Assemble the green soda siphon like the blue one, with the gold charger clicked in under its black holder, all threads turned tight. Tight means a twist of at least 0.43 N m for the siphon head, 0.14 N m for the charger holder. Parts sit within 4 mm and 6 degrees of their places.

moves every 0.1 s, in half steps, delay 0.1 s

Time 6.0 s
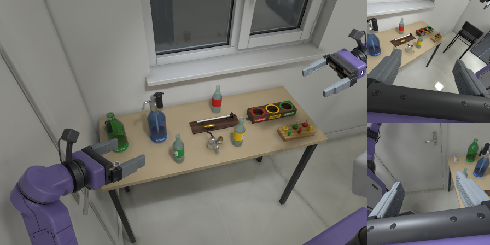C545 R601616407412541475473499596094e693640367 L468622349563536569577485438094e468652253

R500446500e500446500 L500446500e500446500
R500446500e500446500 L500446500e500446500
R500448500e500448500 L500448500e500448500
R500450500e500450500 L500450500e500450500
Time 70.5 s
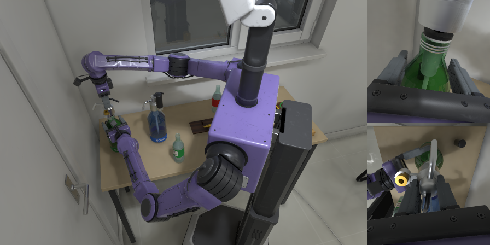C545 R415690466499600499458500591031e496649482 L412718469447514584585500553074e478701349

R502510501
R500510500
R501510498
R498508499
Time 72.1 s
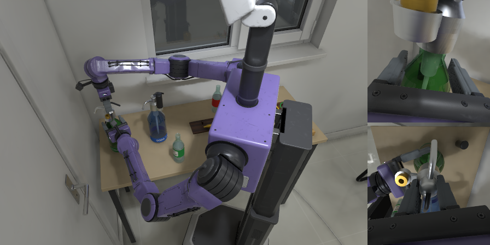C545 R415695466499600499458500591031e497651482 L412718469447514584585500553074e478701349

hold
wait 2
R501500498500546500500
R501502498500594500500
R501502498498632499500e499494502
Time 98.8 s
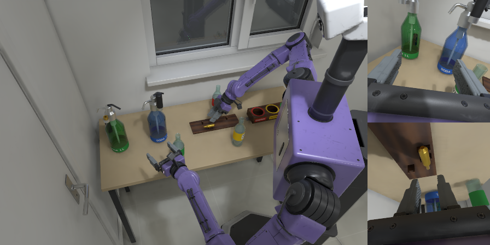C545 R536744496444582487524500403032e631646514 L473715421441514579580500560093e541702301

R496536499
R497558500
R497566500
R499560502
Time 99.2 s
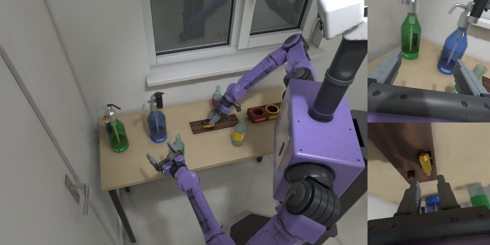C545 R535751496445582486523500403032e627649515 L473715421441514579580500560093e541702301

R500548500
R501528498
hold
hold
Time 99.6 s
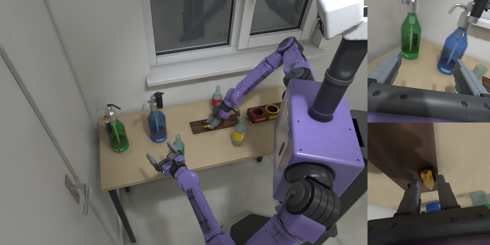C545 R535757496444582486523500403032e624652515 L473715421441514579580500560093e541702301

hold
hold
R502500501500500500468
hold
hold
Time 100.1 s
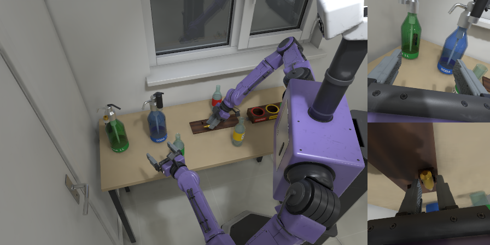C545 R535757496444582486523500403017e624652515 L473715421441514579580500560093e541702301

R500500500
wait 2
R500480500
R498454499
R491414498
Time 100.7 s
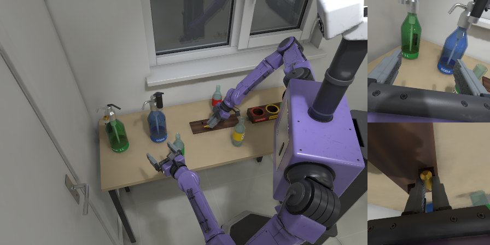C545 R535753496445582487523500403017e625651515 L473715421441514579580500560093e541702301

R487380495
R479350491e554450486 Le500500500
R474334487502498501500
R468326485508490503500
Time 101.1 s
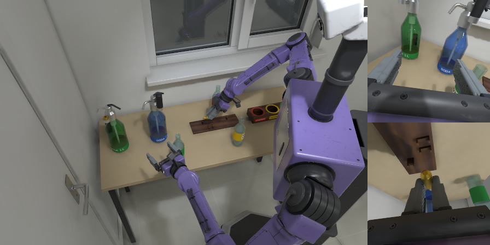C545 R533733495444582487523500403017e634644513 L473715421441513579580500560093e541702301

R465322486515480507500
R463320486527468511500
R461320488535458514500
R454322484545448517500
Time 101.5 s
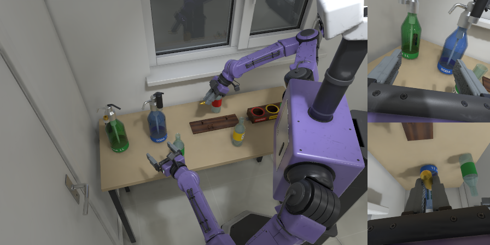C545 R526701493442581489540516410017e639640511 L473715421441513579580500560093e541702301

R445324482549442518500
R430332476556436519500
R414340471561434520500
R394356463565432521500
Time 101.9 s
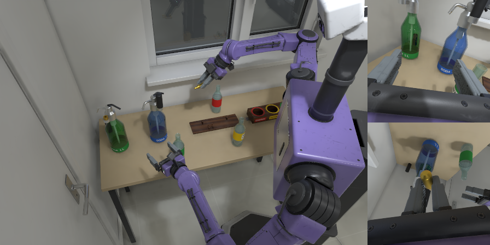C545 R517677490438578492562542434017e632643513 L473715421441514579580500560093e541702301

R376372457570430521500
R359396450574430520500e319528511 Le500500500
R345418445576430519500e307528491
R336446440579430519500
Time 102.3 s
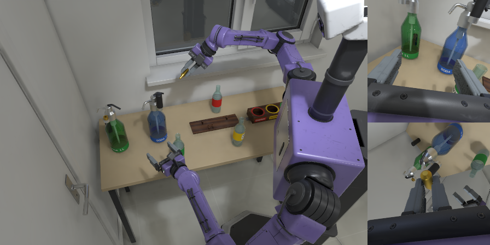C545 R496658483433574496573566484017e605647516 L473715421441514579580500560093e541702301

R330466438582430518500
R327484436583432517500
R327500436585434515500e346510425
R328516437583438514500e363516416
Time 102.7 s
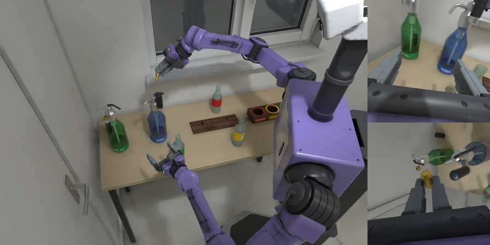C545 R468654473427569501563565543017e576649508 L473715421441514579580500560093e541702301

R331532437581440513500e373514406
R334548439578444510500e386510398
R340566441574448510500e399510393
R349586446569452509500e412516388
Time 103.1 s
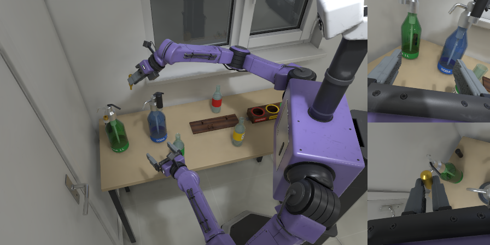C545 R438662462423563506536535586017e556650492 L473715421441514579580500560093e541702301

R361600450565458508500e424520382
R385610458556464506500
R407608466546472506500
R436590478535480504500
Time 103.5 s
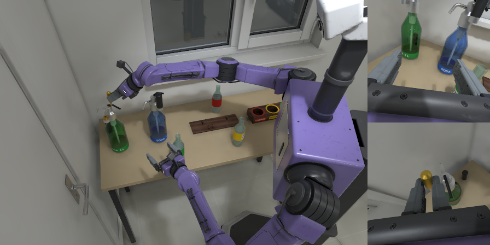C545 R420676455420560509518510598017e545653473 L473715421441514579580500560093e541702301

R457568487522488504500
R478542496513494503500
hold
hold
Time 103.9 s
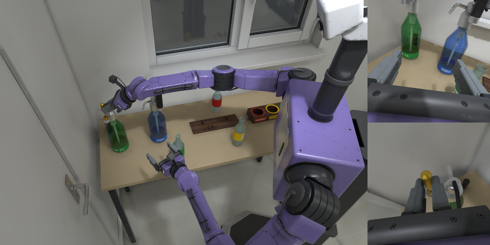C545 R415685453419557510512500599017e542654464 L473715421441514579580500560093e541702301

hold
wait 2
R499502502
R499506502
R497510500
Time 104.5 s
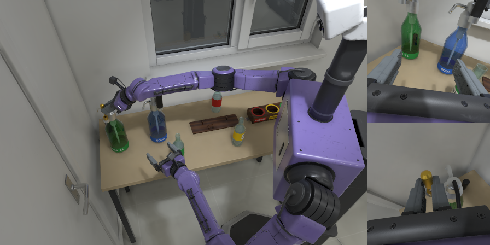C545 R415686454419557510512500599017e542654464 L473715421441514579580500560093e541702301

R497512500
R497512500
R498512499
R500512500
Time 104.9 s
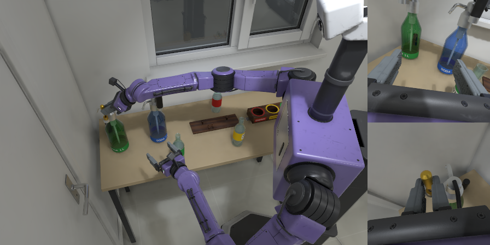C545 R414687454419557510512500599017e541655463 L473715421441514579580500560093e541702301

R500512500
R502514501500500497500
R502516501
R500514500
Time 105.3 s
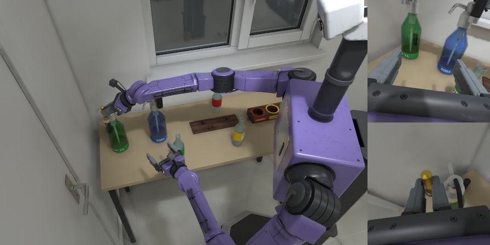C545 R414689454419557510512500599017e541655462 L473715421441514579580500560093e541702301

R500500500500500500500
hold
hold
hold
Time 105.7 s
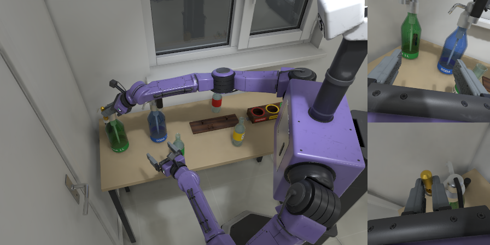C545 R414689454419557510512500599017e541655463 L473715421441514579580500560093e541702301

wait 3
R503502500501500498500
R503506500
R503510500
R503514500
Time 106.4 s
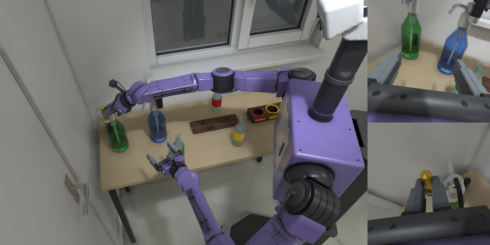C545 R414689454419557510512499599017e541655463 L473715421441514579580500560093e541702301

R503520500
R502524501
R502522501
R500524503
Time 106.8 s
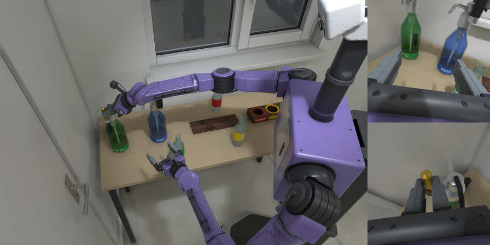C545 R414690454418557510512500599017e541656463 L473714421441513579580500560093e541702301

R500528503
R500532503
R499504502500500497500
hold
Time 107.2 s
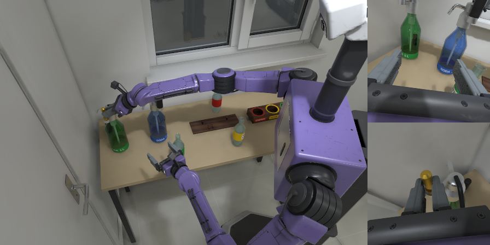C545 R415691453417556510512500599017e542656463 L474714421441513579580500560093e541702301

R498504503499500494500
hold
hold
R499504502
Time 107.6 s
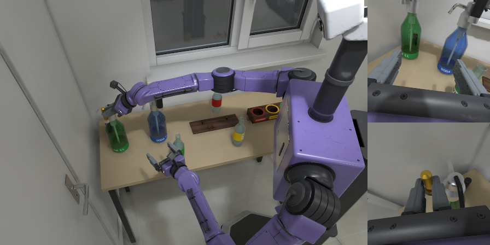C545 R414690453418557510512500599017e542655463 L473715421441513579580500560093e541702301

R499504502500500497519
hold
R500502500
hold
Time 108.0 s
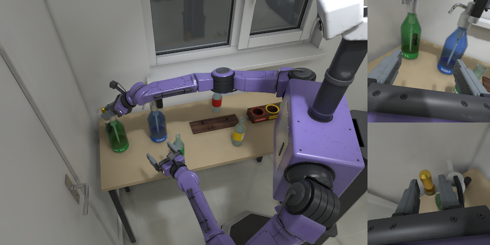C545 R414691454419558510512500599036e541655463 L473715421441514579580500560093e541702301

R510492497 L509496502
R525482497 L521488509500504500500
R547464491500500497500 L541474519500508500500
R576442481497502495500e535490591 L563456529500514500500
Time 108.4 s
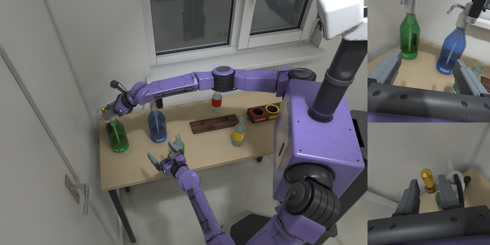C545 R417689453419558510512500599036e543655468 L476713422442514580581500559093e540702301

R603428472491506485500e541482590 L588438541500522500500
R629424474484512478500e545476589 L607422551500532500500
R648430489479516468500e549464587 L619412555500538500500
R664444514475520460500e558466588 L622406558498540499500
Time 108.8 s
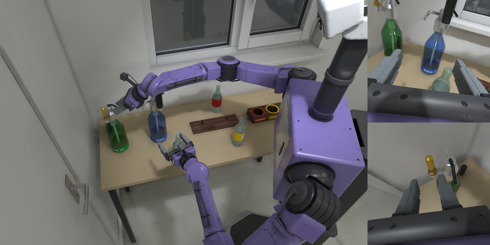C545 R436677449426566509517505598036e550651483 L491702430454513588589500546093e534695299

R673458539473524453500e565464586 L618408557498538499500e448450505
R681466555472526448500e571462581 L603414553500534500500e442440523
R682468563474530446500e574456574 L584428545500526500500e452450526
R682470566476532443500e575454566 L558444533500518500500
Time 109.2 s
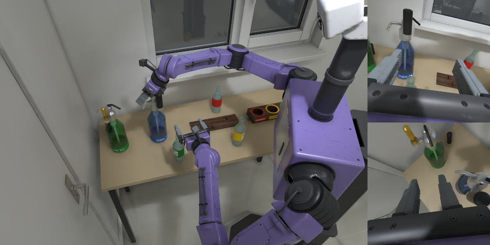C545 R468670458449586507536514592036e562645497 L510687439473514595596500527093e525686302

R681470571477534442500e578452559 L536462518
R677470575479534443500e588452556 L518478509
R673468584482534445500e595452551
R668466593487534449500e597460545
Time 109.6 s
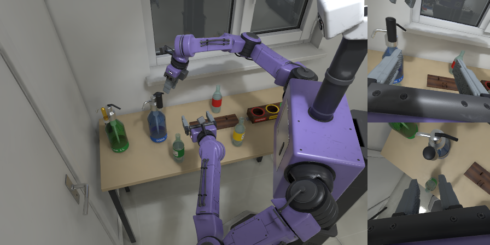C545 R492666468474596504554512583036e576638507 L513683441476514596597500524093e521683304

R658468596489530453500
R641472595492524461500
R614476584495518468500
R582482567
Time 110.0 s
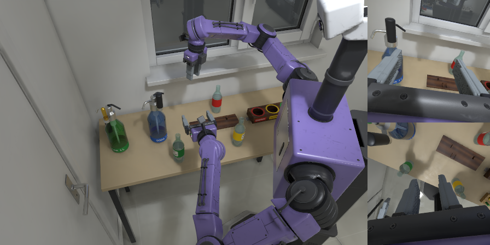C545 R516661483496600501567502574036e592634513 L513683441476514596597500524093e521683304

R551488545498506486500
R527494524
hold
R503498502
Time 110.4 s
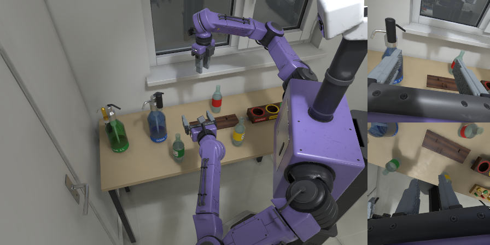C545 R523660489502600500569499572036e597633514 L513683441476514596597500524093e521683304

hold
hold
hold
B505500502
B515500505
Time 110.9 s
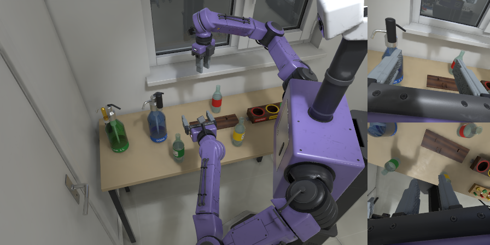C545 R522659489502600500569499572036e596633514 L512683440476514596597500525093e521683304

B528500508
B540500511
B550501515
B558501518
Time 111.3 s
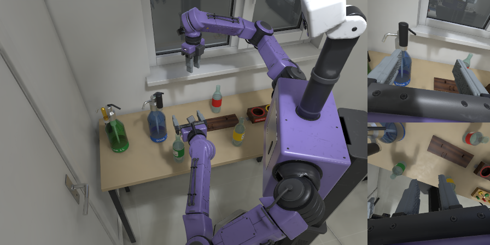C545 R505660489501600500567499574036e577633517 L497683441473514595596500528093e509683305

B564501519
B568501519
R498500499 B570501522
B569501522
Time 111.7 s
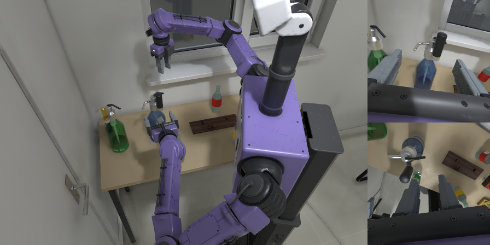C545 R472660489502600500562499578036e543633520 L466683440467514593594500533093e487683305

B566501521
B560501519
B553501517
B544501514
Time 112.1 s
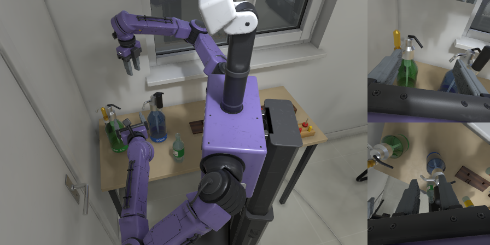C545 R440660486502600500558498581036e510633522 L438683437462514592592500538093e467683303

B533500510
B521500505
B509500503
hold
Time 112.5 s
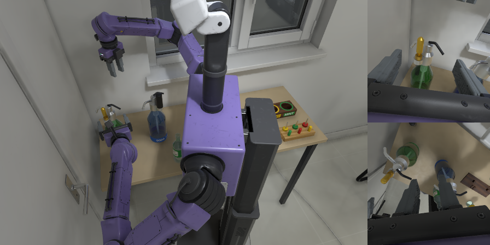C545 R428660485502600500556498583036e498633522 L427683436460514591592499540093e459683303

hold
hold
hold
hold
